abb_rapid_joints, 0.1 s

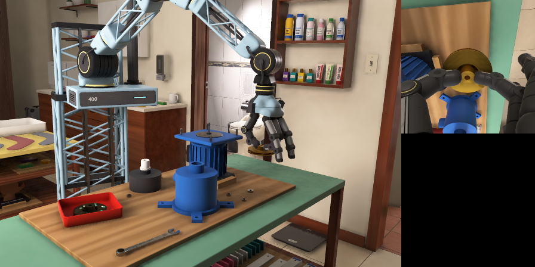R joints -16 51 12 78 -12 51 22, 792 325 952, 0 0 -100, 99 16 0, 18, tips 0 -23 157, 30 94 176, 0 19 159, -30 95 176. Torso joints 564. Base. Camera 1687 -441 1240, -84 50 -21, 51 86 2
MoveAbsJ [-16.4,51.4,12.3,78.3,-12.1,51.3,22.4], vmax, fine, tool0;
g_MoveTo 18.2;
Set_thumb [0.0,-22.9,156.8];
Set_index [30.3,94.3,175.9];
Set_middle [0.0,18.6,159.4];
Set_ring [-30.3,95.1,176.4];
Set_torso [564.5];
Set_base [0.0,0.0,0.0];

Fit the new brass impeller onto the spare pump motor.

MoveAbsJ [-13.8,45.4,14.8,84.9,-13.2,51.3,21.3], vmax, fine, tool0;
g_MoveTo 3.2;
Set_thumb [0.0,-6.8,147.4];
Set_index [30.3,94.4,175.8];
Set_middle [0.0,-8.6,142.4];
Set_ring [-30.3,95.0,176.6];
